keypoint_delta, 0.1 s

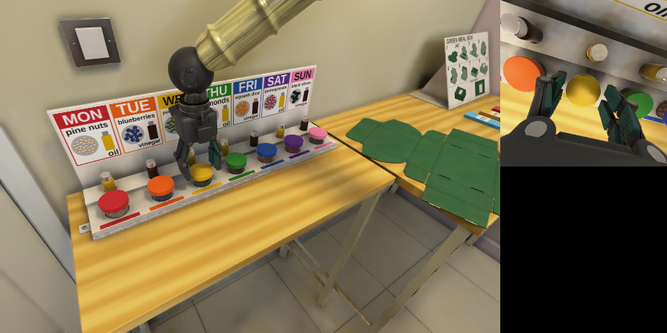R -106 397 502, 0 100 0, 84 0 54, 68. Base. Camera 1328, 3 62 79, 100 -5 0

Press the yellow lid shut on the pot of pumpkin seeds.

R500493500 B500500500
